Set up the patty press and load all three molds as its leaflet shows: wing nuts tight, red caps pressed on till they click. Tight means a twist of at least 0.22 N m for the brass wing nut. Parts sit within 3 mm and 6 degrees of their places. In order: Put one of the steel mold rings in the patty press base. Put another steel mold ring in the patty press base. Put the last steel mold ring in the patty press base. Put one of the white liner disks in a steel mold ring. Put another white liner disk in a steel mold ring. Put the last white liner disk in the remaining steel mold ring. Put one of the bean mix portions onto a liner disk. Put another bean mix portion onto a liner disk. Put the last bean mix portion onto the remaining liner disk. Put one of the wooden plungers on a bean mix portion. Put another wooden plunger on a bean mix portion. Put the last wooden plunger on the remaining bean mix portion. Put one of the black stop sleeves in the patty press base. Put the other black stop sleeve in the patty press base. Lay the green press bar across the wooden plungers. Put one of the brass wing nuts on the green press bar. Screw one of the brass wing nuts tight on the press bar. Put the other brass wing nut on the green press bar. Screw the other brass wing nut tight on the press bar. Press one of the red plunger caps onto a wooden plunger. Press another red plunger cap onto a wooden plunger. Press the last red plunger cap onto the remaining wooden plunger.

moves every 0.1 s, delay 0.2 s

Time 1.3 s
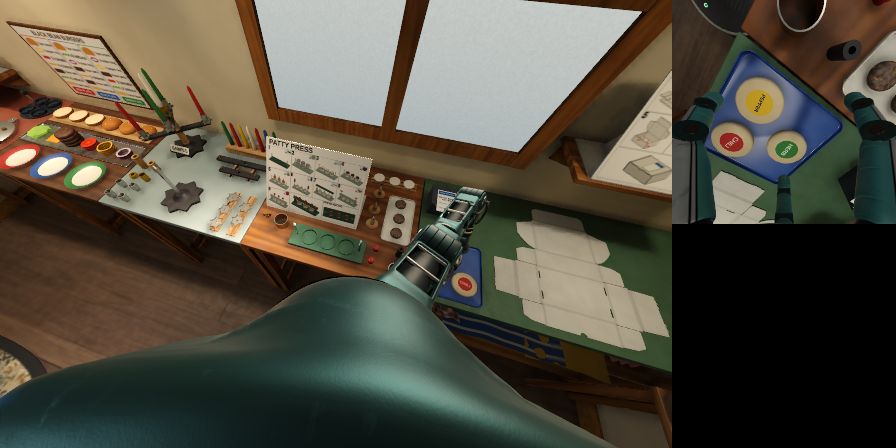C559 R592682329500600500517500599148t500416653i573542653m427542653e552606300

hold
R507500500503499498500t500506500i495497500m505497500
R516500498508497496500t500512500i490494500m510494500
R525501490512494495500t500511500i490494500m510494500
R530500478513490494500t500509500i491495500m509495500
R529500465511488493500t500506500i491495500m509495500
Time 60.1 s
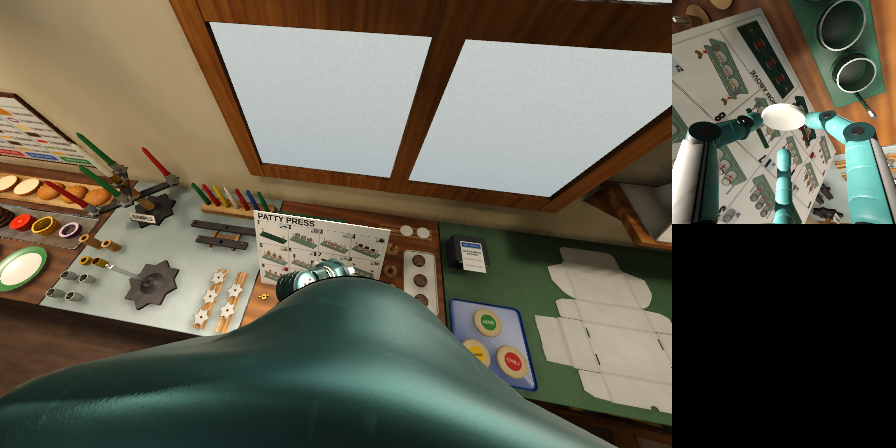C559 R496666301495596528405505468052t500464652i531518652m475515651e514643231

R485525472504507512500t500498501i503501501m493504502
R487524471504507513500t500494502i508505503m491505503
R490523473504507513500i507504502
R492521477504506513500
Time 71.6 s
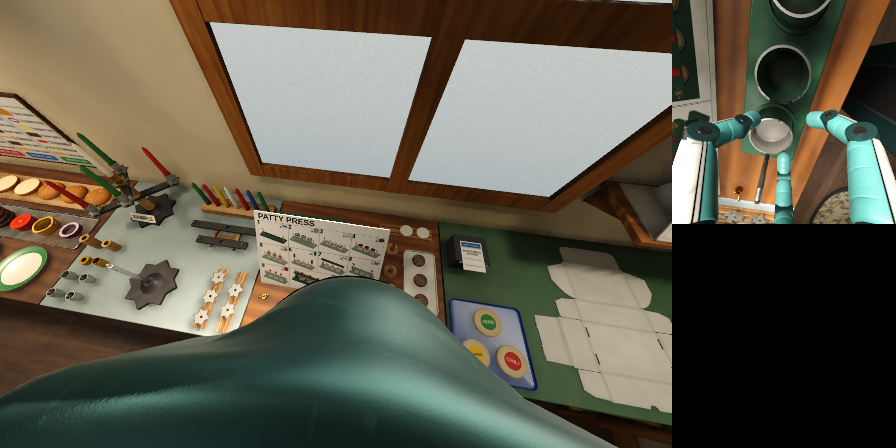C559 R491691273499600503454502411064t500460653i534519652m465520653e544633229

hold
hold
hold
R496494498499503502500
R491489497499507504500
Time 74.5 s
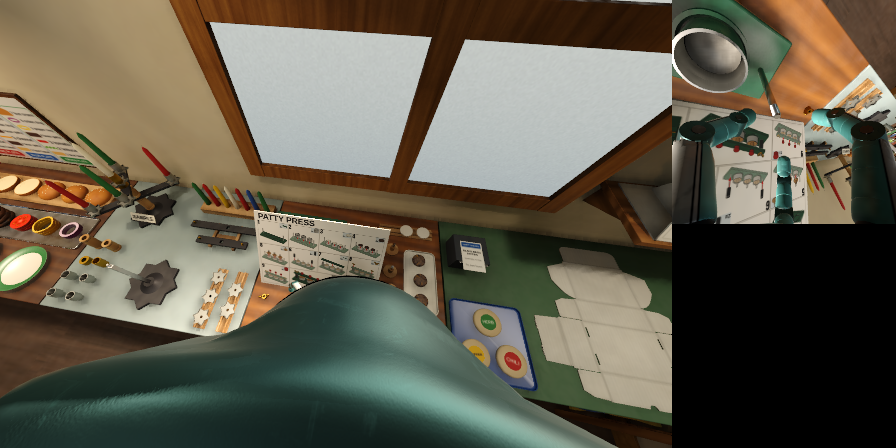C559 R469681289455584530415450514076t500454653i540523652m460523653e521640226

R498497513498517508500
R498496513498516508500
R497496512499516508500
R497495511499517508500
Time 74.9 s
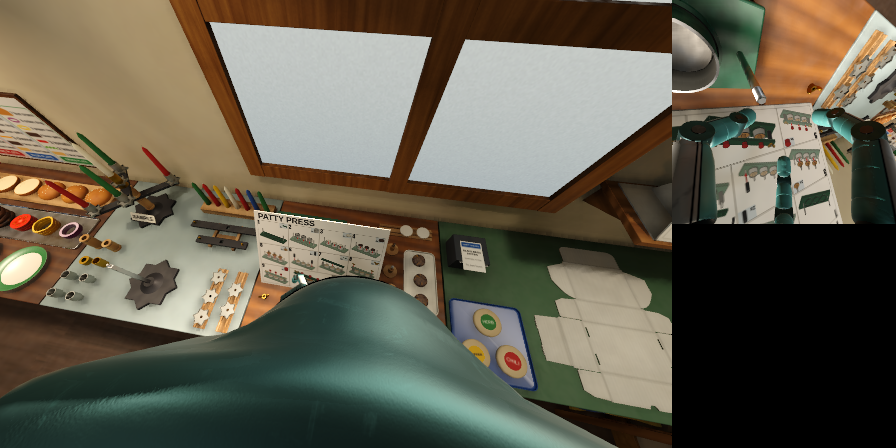C559 R468680294454580539426442533076t500454653i540523652m460523653e518641226

R498494511498517508500
R498494511498516508500
R497493511498516509500
R498492511498516509500
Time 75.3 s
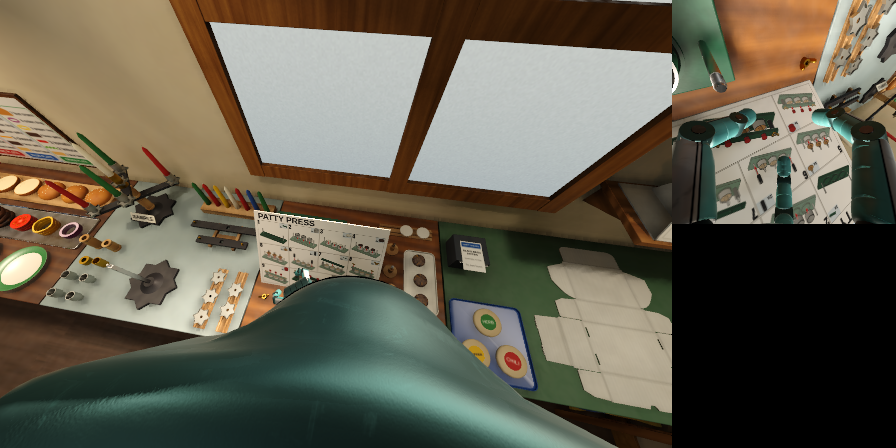C559 R467677301456575550447434553076t500454653i540523652m460523653e515642227

R498492510498516508500
R497491510498516508500
R497490510497516509500
R498490510497516509500
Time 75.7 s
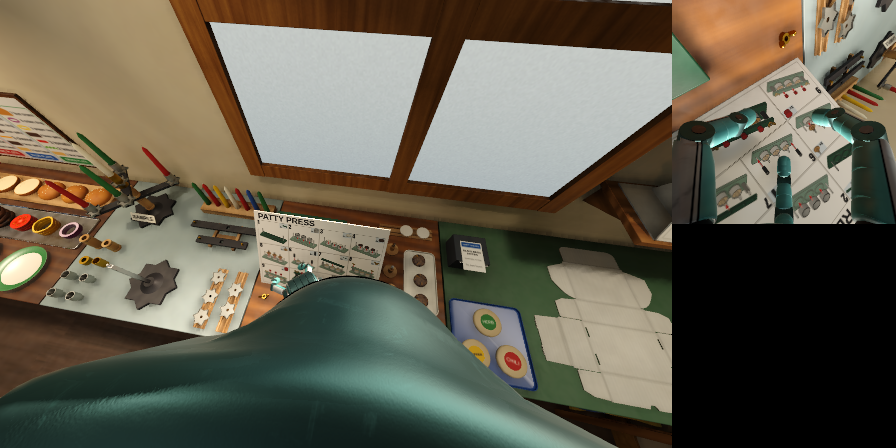C559 R466674305460572557468431565076t500454653i540523652m460523653e513642229

R498490511497516509500
R498489511497516509500
R498488511497516508500
R499487511497516508500
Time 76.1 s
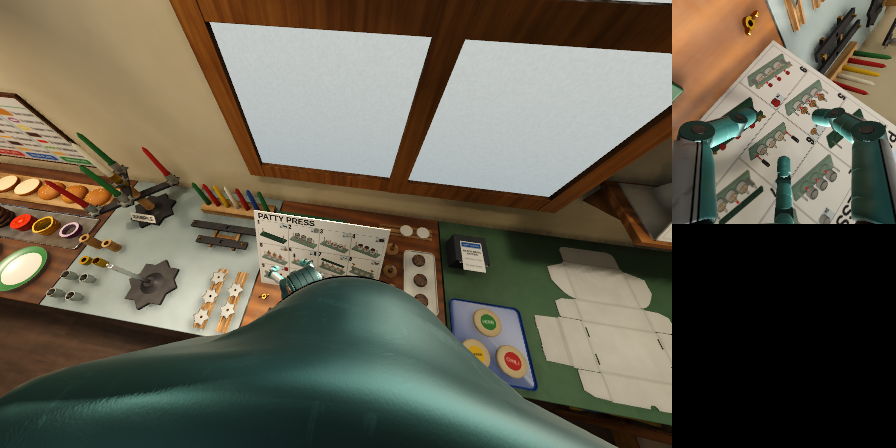C559 R465669310465569563495431573076t500454653i540523652m460523653e511643231

R499487512497516509500
R499487513497516509500
R499486512497516508500
R500485512497516508500
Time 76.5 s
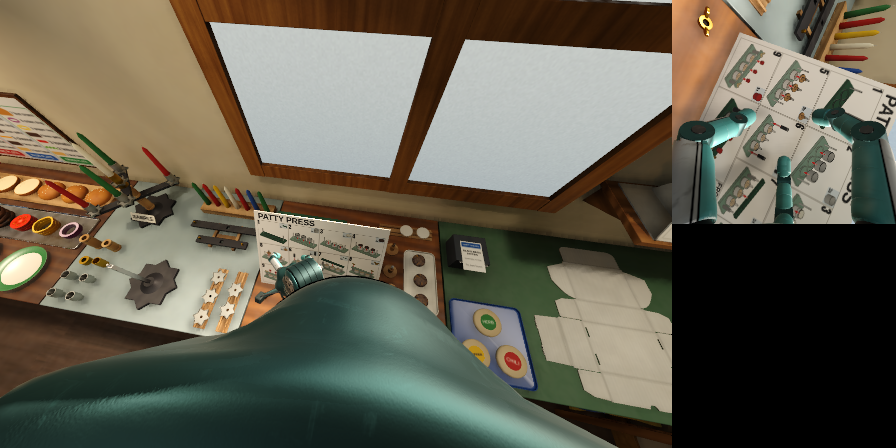C559 R465664315473568568522436574076t500454653i540523652m460523653e509644236

R500484513497516509500
R501483514497516509500
R502484513497516509500
R503484513497516509500
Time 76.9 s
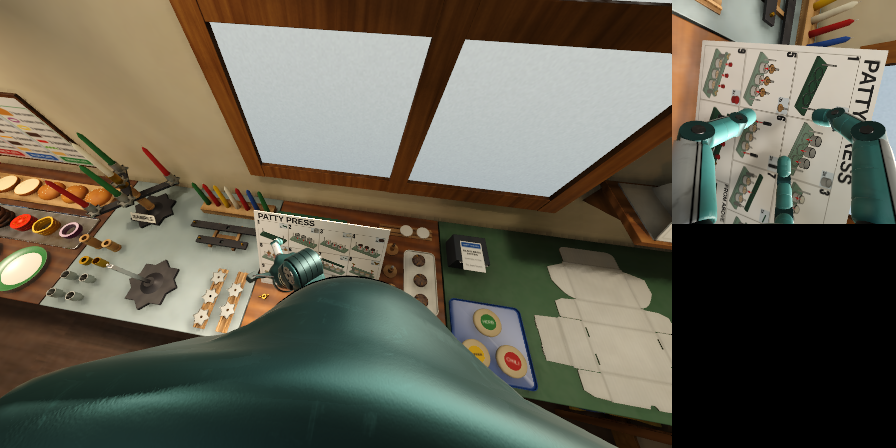C559 R465656321482569570551446567076t500454653i540523652m460523653e505645244

R504483513497516509500
R504482513496516509500
R506483514496516508500
R507483514497516508500
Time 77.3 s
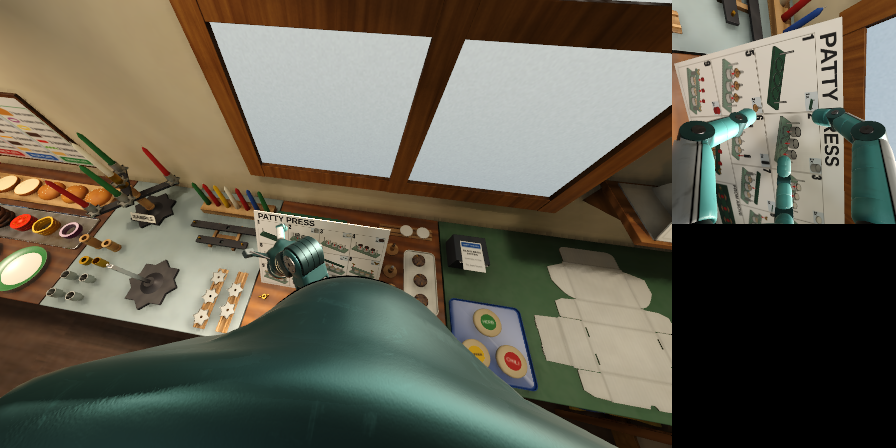C559 R466650326489570570570456555076t500454653i540523652m460523653e503645249

R508483514497516509500
R510483514497516509500
R512484514498516508500
R513484514498516508500
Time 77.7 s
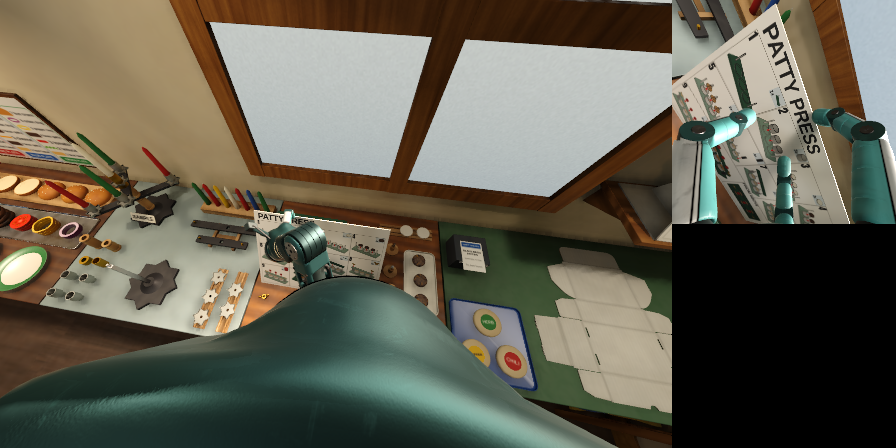C559 R470642332497574568587469538076t500454653i540523652m460523653e500644259

R515484514497516508500
R517486514497516508500
R518487514498517508500
R519488514498517508500
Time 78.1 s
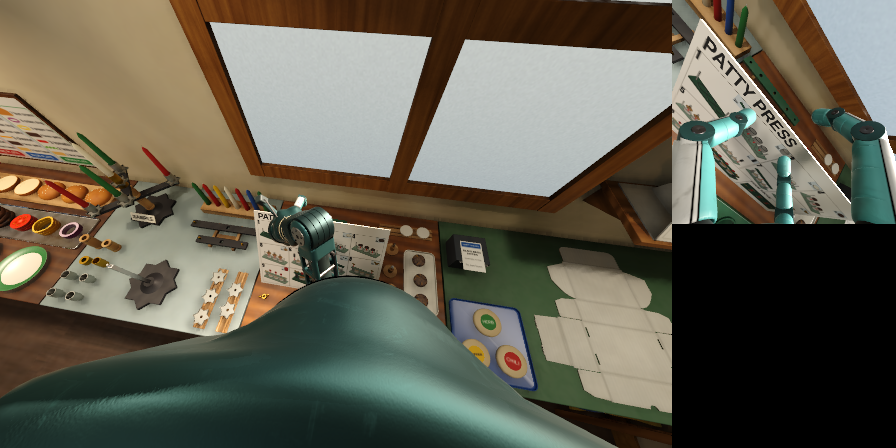C559 R477634339504577564598484513076t500454653i540523652m460523653e499642270

R520489513497517508500
R522491513497517507500
R523493514497517507500
R524495514497516507500
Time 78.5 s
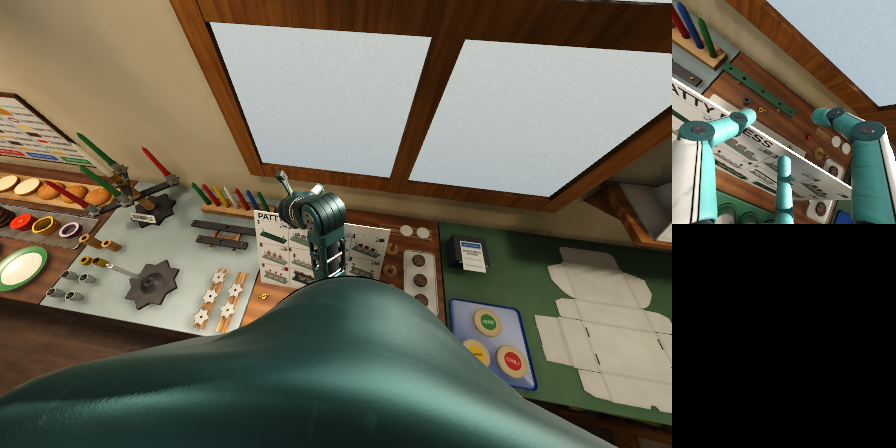C559 R484630344509580559599495491076t500454653i540523652m460523653e500640276

R525498514497516507500
R527501513496517507500
R528503513496517507500
R529506513496517507500
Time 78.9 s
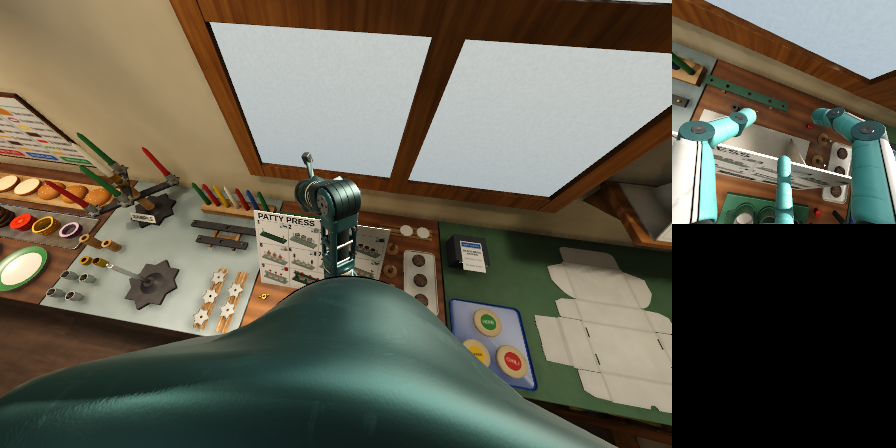C559 R497628351515585550593506463076t500454653i540523652m460523653e504637283

R530510512496517506500
R532513512496516506500
R533515511496516506500
R533518509495517506500
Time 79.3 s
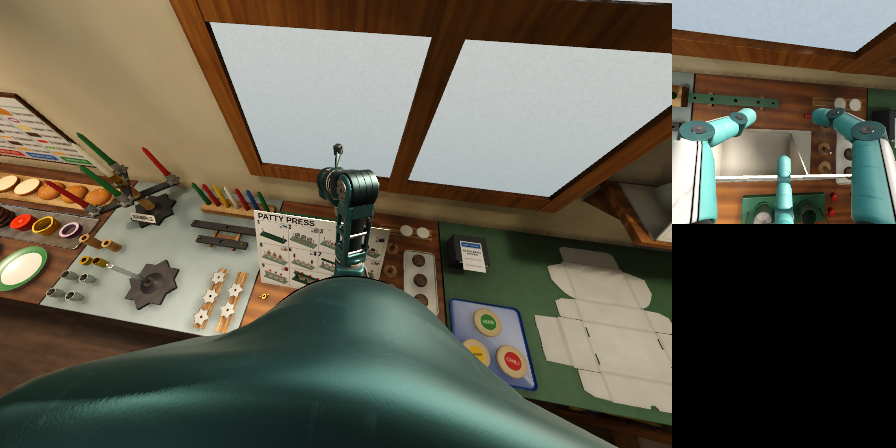C559 R510632356517590540579512440076t500454653i540523652m460523653e509636285

R533521508495517506500
R534523507495517506500
R534525505496517505500
R534528503496517505500
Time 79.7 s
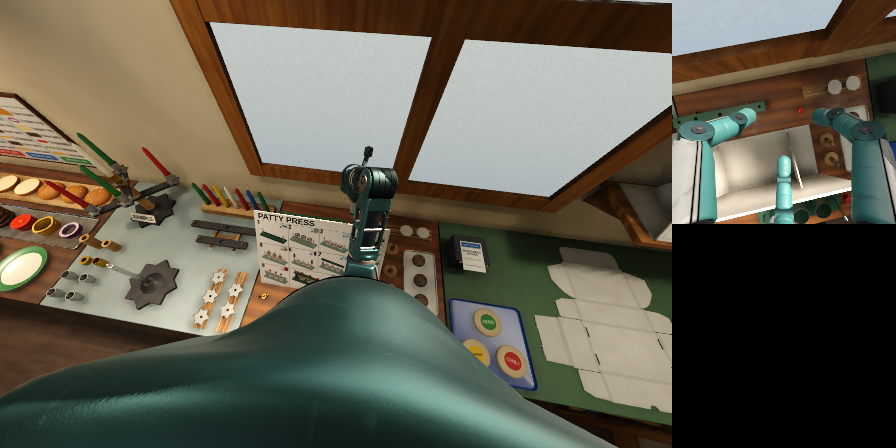C559 R523639360517594530562513423076t500454653i540523652m460523653e513635285

R534531501496517505500
R531529499497516505500
R519518499498510503500
hold
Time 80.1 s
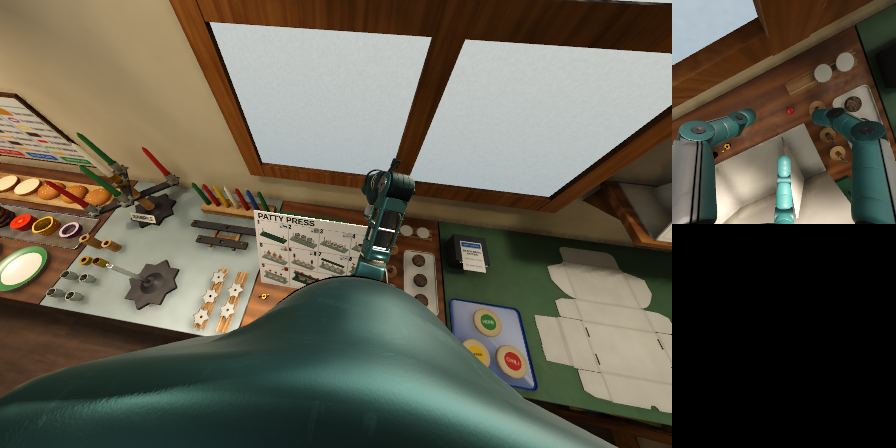C559 R540653361514597517536511407076t500454653i540523652m460523653e518636283

hold
hold
hold
R500500500
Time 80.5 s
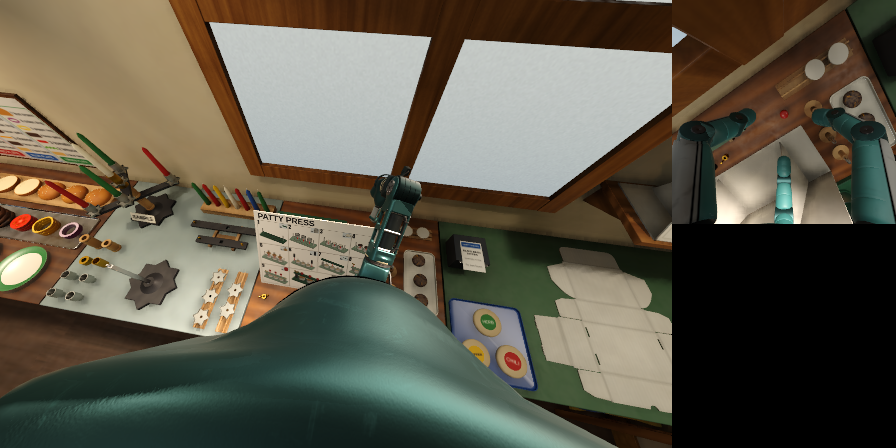C559 R543656361513598515530511405076t500454653i540523652m460523653e518636283

R508509499499504501500
R521523498498511503500
R530533497497516505500
R533536497497517505500
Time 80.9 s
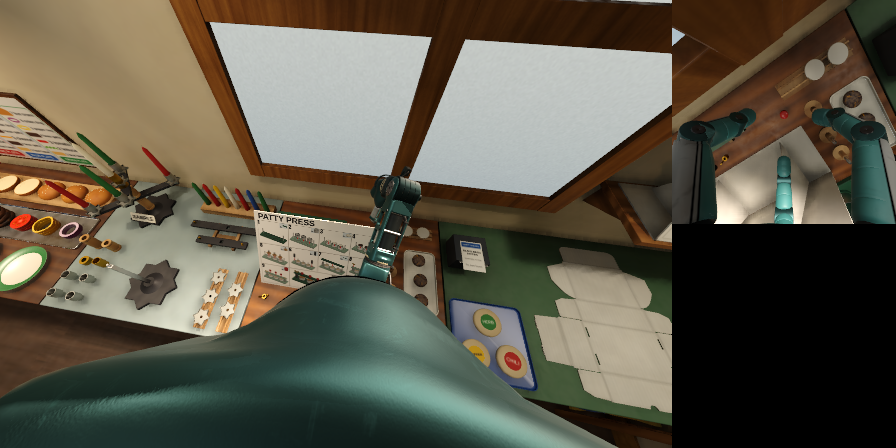C559 R544658361513598514528510405076t500454653i540523652m460523653e519636283

R533537496497518505500
R532538495497518505500
R531538494497517504500
R531538494498517504500
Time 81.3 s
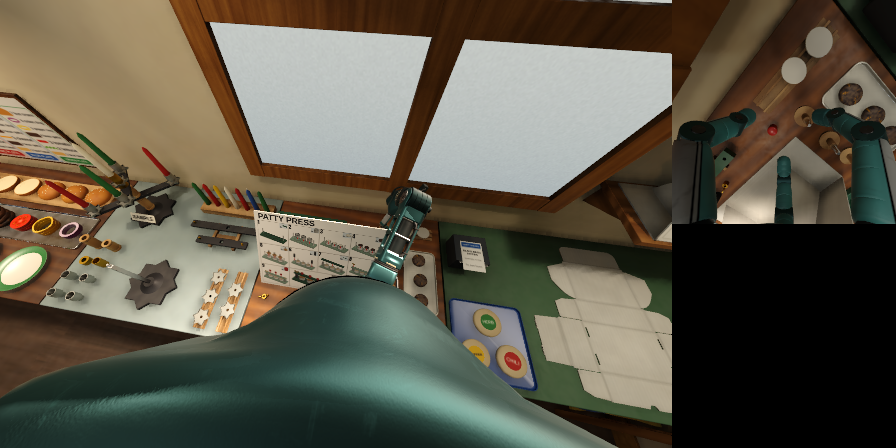C559 R558673359508599506502506400076t500454653i540523652m460523653e523635282

R527534494498516504500
R522526495498513503500
R514515497499508501500
R505506499
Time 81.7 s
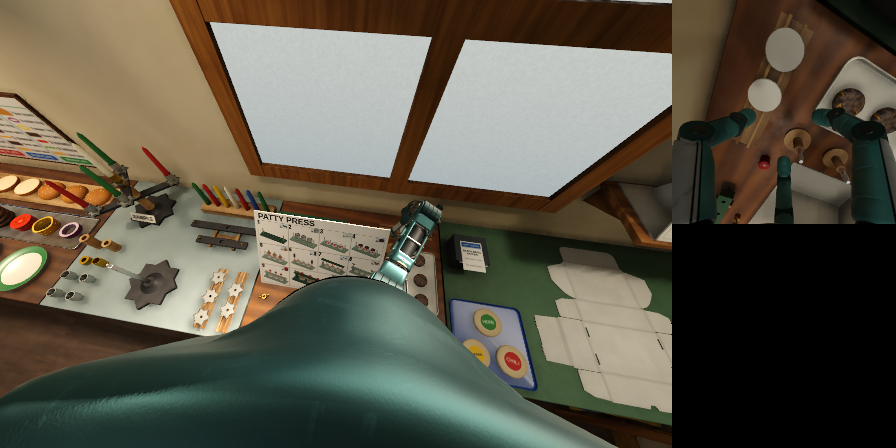C559 R571690356501600500476501403076t500454653i540523652m460523653e529632284

hold
hold
hold
hold
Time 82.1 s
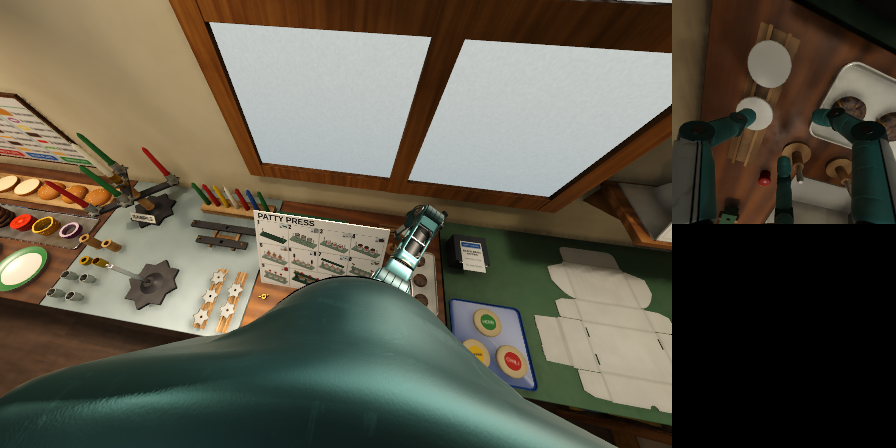C559 R574694355500600499469499405076t500454653i540523652m460523653e530631285

R503501504
R505502509
R506503512
R507504513
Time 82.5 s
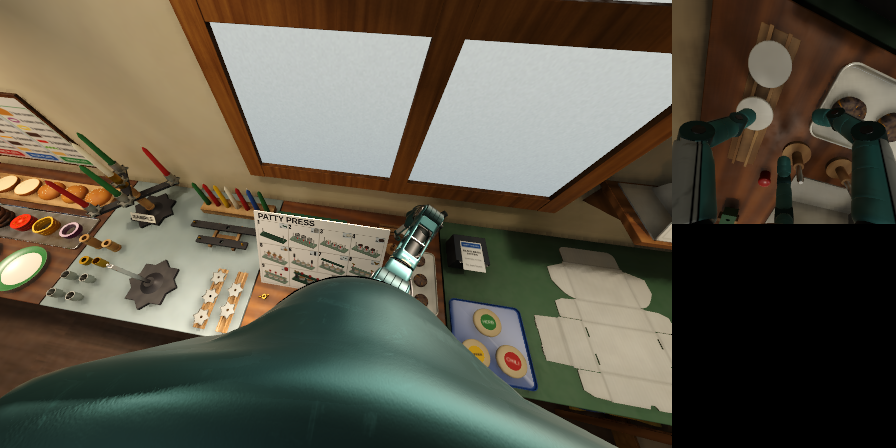C559 R575694356500600499469500405076t500454653i540523652m460523653e531631286

R507506511
R505508509
R503510506
R501511502
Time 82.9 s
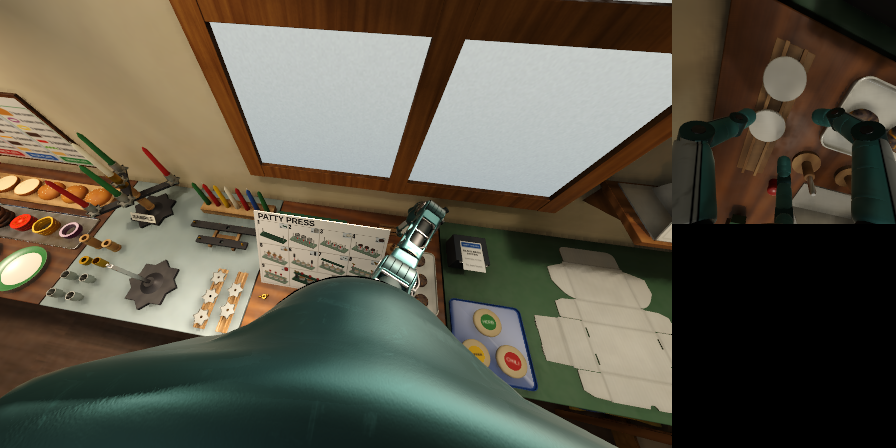C559 R578696361500600499469499405076t500454653i540523652m460523653e535625292

R500510500
R500507500
R500503500
R500501500
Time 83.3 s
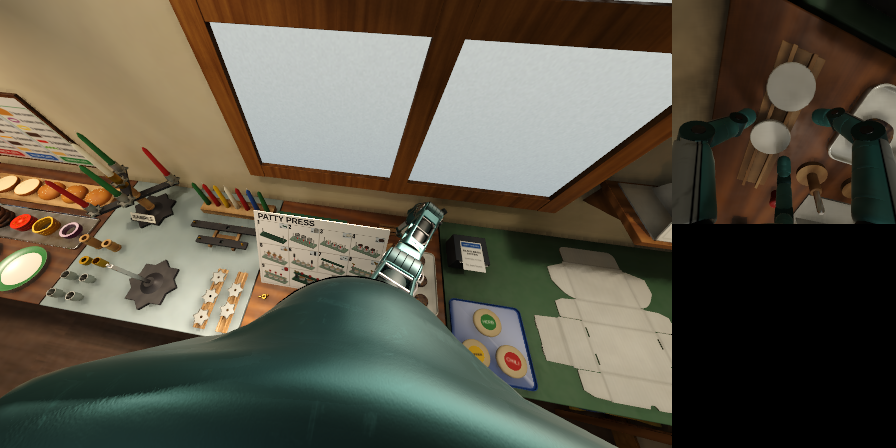C559 R578701362500600499469499405076t500454653i540523652m460523653e537622295

hold
hold
Rt500503499i498499500m503498499
Rt500509499i493496500m508496499
Rt500512500i490494500m511494500
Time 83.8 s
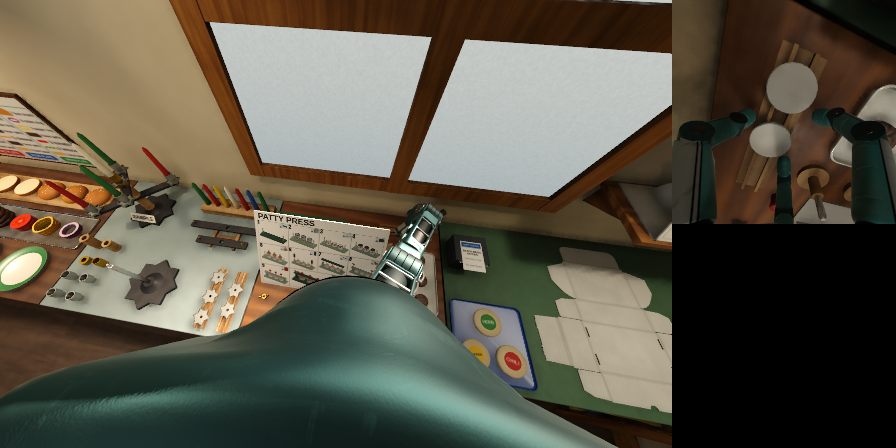C559 R578702362500600499469500405076t500454653i540523652m460523653e537622295

Rt500503500i496497500m504498500
Rt500500501
Rt500499500i497498500
Rt500505499i495497499m505497499
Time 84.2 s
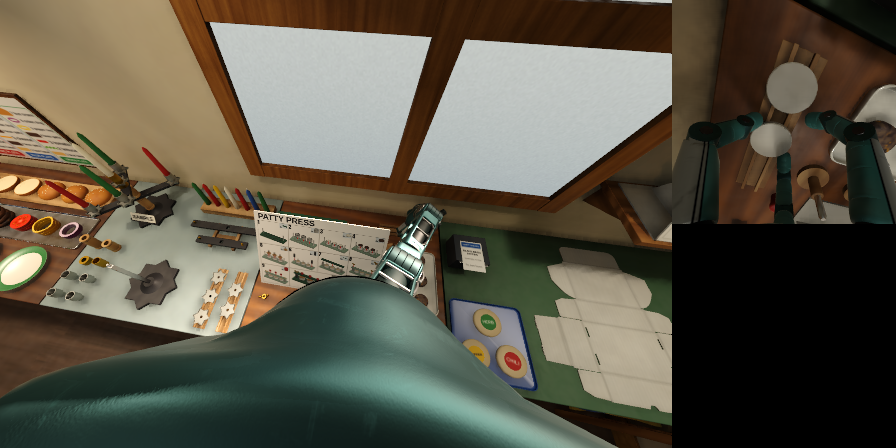C559 R578702362500600499469500405059t500462653i532519652m467519653e537622295

Rt500509498i491495498m510494498
R500498499t500511497i490494496m513493496
R497490496i492496497
R495481492t500510497i495497498m513493496
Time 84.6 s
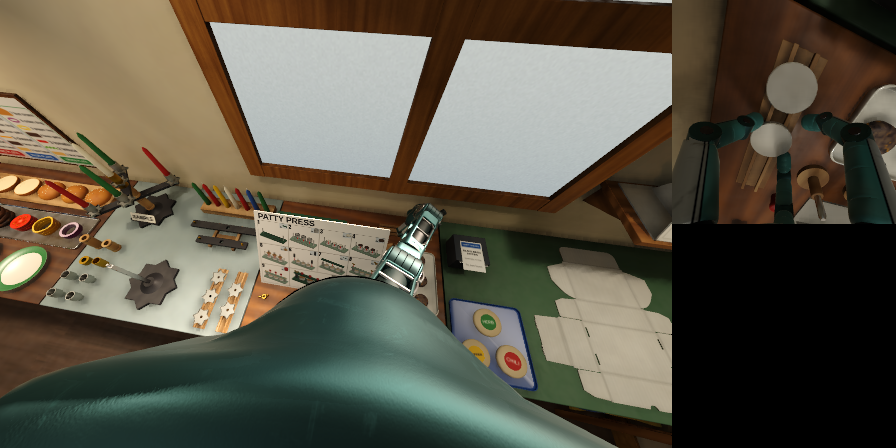C559 R578702362500600499470499405051t500464652i524514650m468518652e537622295

R491479486t500510498i498499500
R489480482
R491479479
R494478477500499501500
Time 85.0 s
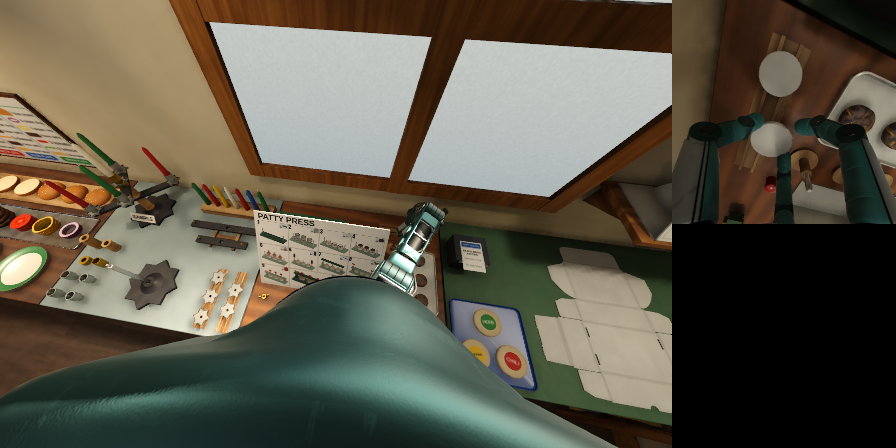C559 R575694358500600500470500405047t500464652i520512649m468518652e533628289

R493481468499497501500
R490484459499496500500
R488487454500496500500
R487490452499496501500
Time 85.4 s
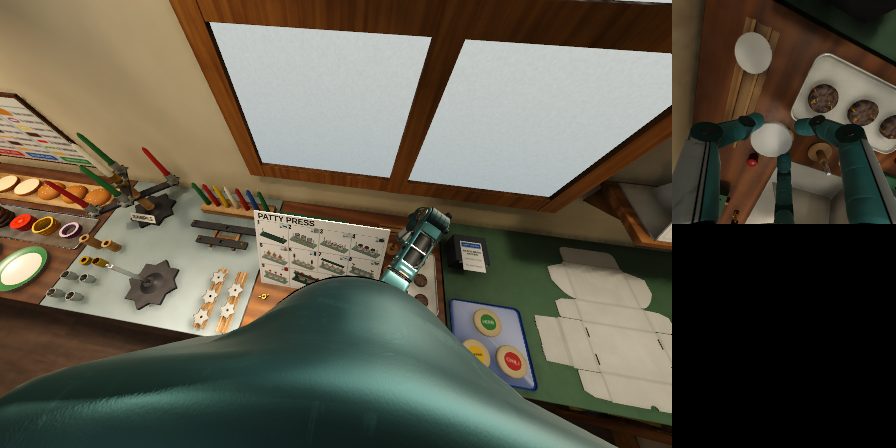C559 R571684343500600500473500404047t500464653i520511649m468518652e525637275

R485492452499496501500
R484493453499496500500
R482493454499496500500
R480493454499495501500
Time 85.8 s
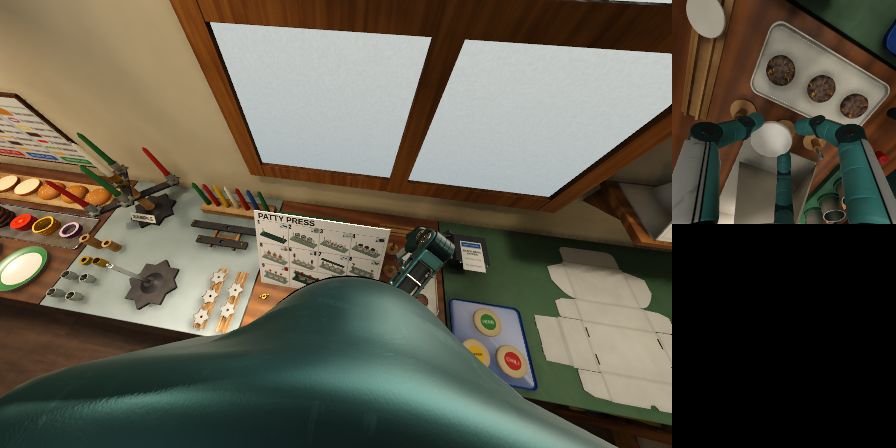C559 R566680324501600500478501402047t500464653i520511649m468518652e519642264

R479494454499495501500
R477495456499496501500
R474495457499496501500
R473495458499496500500
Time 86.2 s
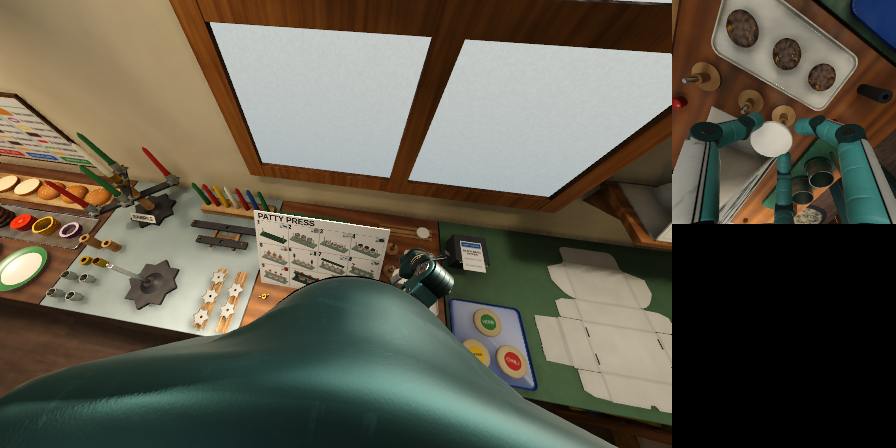C559 R555677302500600500485500401047t500464653i520511649m468518652e504645248

R472496458499496500500
R470497459499495501500
R469498460499495501500
R470502462499496500500
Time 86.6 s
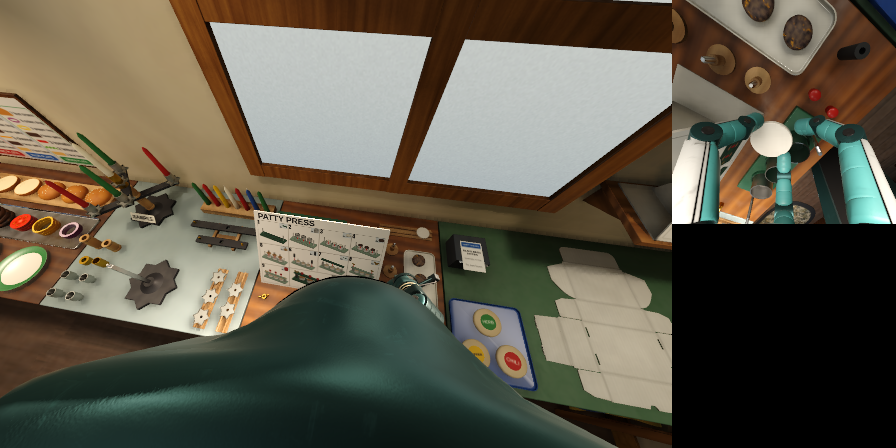C559 R544675285501600500491500400047t500464653i520511649m468518652e491644240

R475514470500497500500
R482525479
R490528489499499501500
R497525496
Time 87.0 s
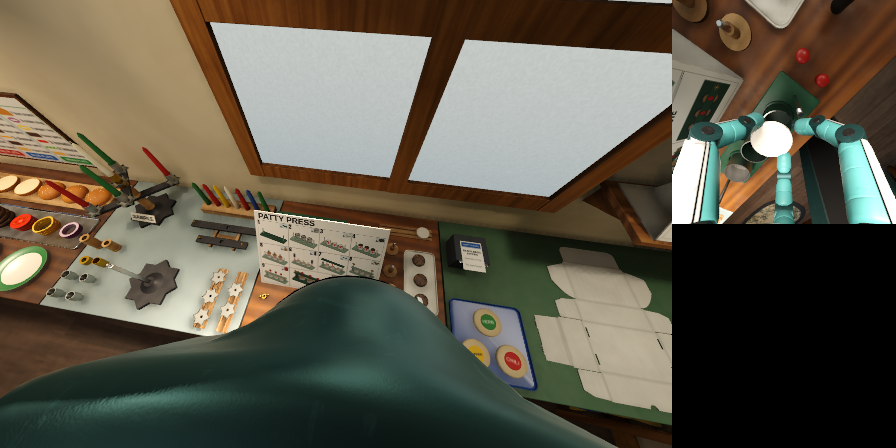C559 R532678271501600501496501400047t500464653i520511649m468518652e471638240

R501515499
hold
hold
R499500500
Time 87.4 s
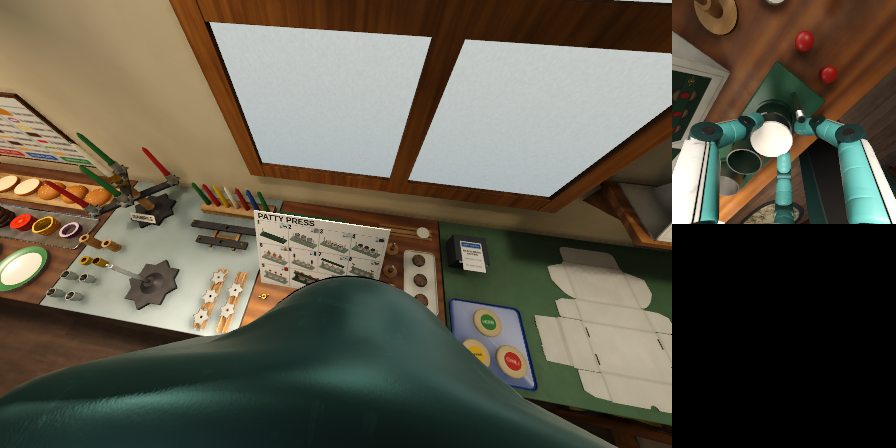C559 R531687269500600500497500400047t500464653i520511649m468518652e465636242

hold
hold
hold
R500504501
R499508502
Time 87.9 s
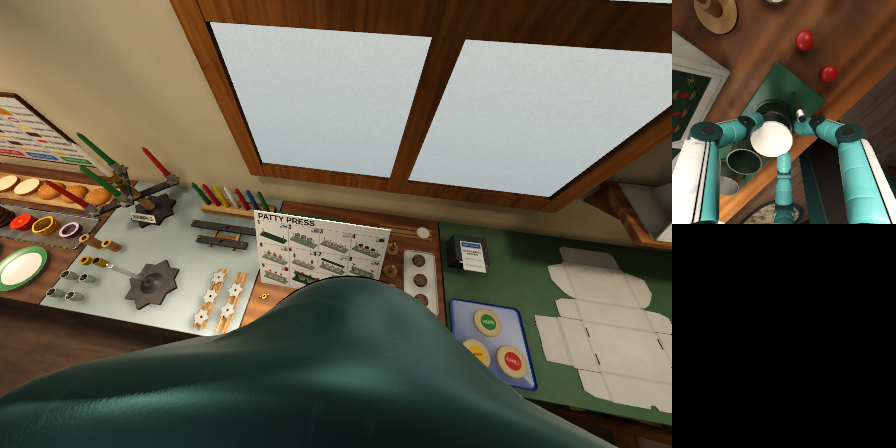C559 R531687269500600500497500400047t500464653i520511649m468518652e465636242

R499508502501500499500
R499506501
R500503500500500500500
R501501500
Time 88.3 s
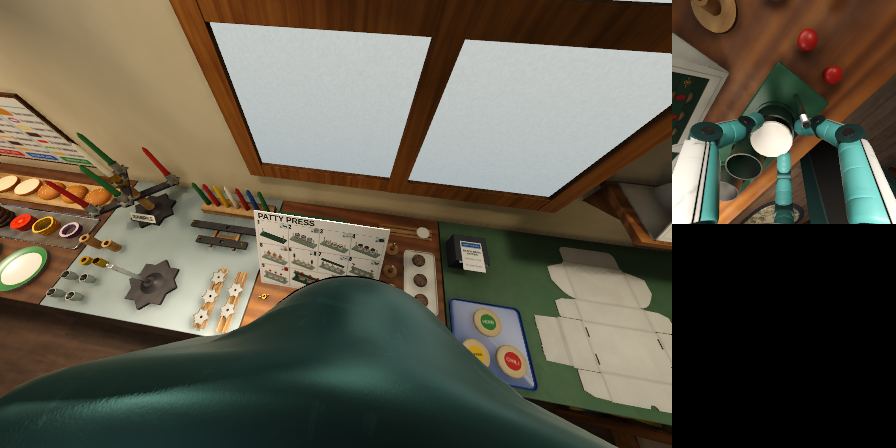C559 R530690269500600500497500400047t500464653i520511649m468518652e465635241

hold
R500500500
hold
hold
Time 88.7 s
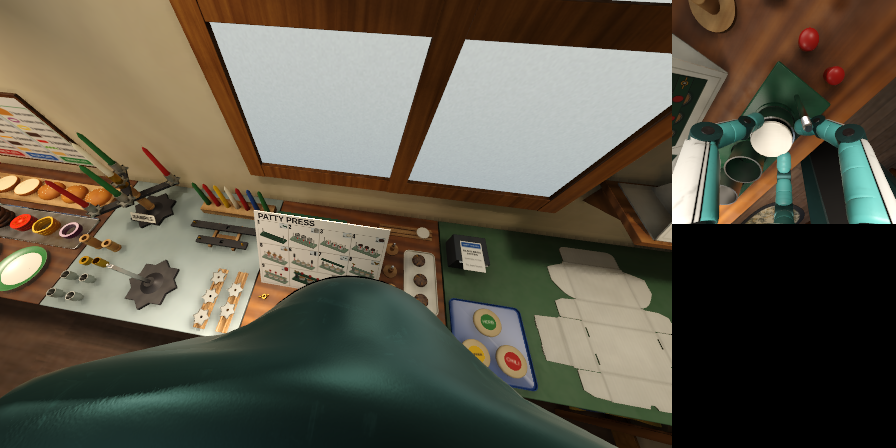C559 R530691269500600500497500400047t500464653i520511649m468518652e465635241

Rt500505499m506497499
Rt500501500m501500500
Rt500499500i501501500m499500500
Rt500498500i502501500m499501500
Rt500498499i503502500m499501499
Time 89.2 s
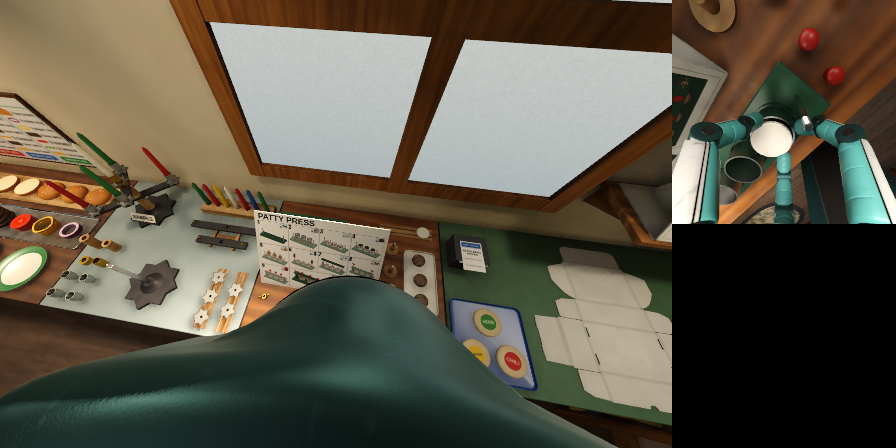C559 R530691269500600500497500400049t500464653i520511649m467519653e465635241

Rt500497500m498501500
Rt500492500i513508502m493504500
Ri515509503m493504500
Ri514508503m495503500
